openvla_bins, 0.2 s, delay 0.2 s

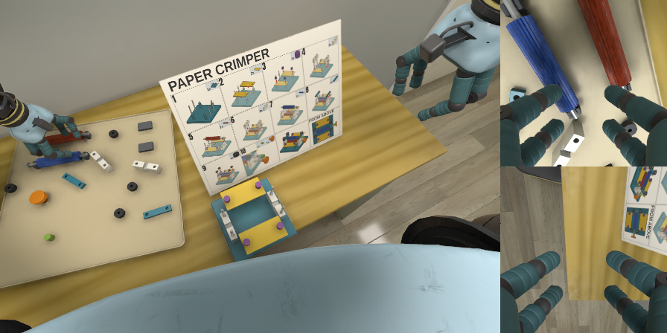R 274 -112 387, 0 45 89, -45 -80 40, 40, tips 19 -28 131, 19 28 131, -19 28 131, -19 -28 132. L -480 -63 630, 4 32 95, 20 -93 31, 36, tips 18 26 132, 19 -27 131, -19 -27 131, -19 26 131. Base. Head -13 63. Camera 600, 0 -45 -89

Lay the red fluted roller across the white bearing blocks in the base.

128 128 128 128 128 128 90 128 128 128 128 128 128 128 128 128 128 128 128 121 124 131 129 122 118 83 128 128 128 128 128 128 128 128 128 128 128 128 128 128 128 128 128
